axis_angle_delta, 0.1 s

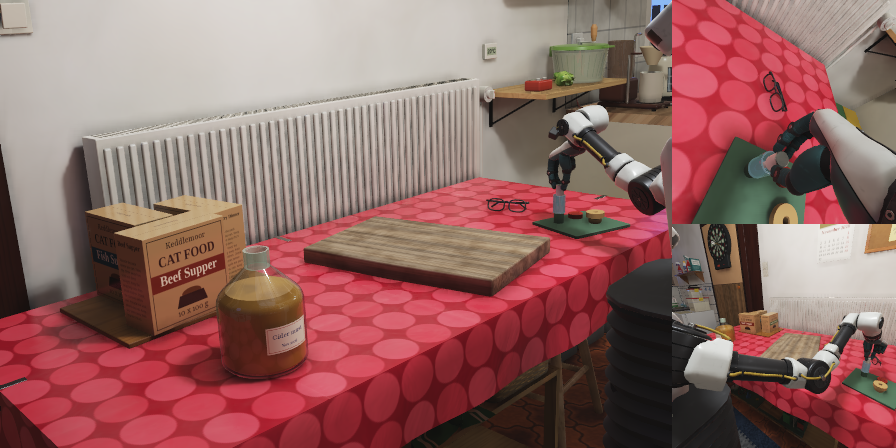R 635 -563 121, 0 0 -100, 89 -45 0, 14, tips 15 32 124, 24 61 125, 6 61 125, -10 43 56, -22 42 51. Base. Camera -362 1334 623, 68 -68 -27, -71 -70 -6

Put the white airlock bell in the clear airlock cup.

position: 0.0 0.1 -1.0; rotation: 0.61 0.72 0.33 0.1; gripper: 0.0; thumb: 0.1 1.0 -0.3; index: -0.1 -0.4 -0.1; middle: 0.0 -0.3 -0.1; ring: 0.0 -0.1 0.0; little: 0.1 0.0 0.0
base: 0.0 0.0 0.0
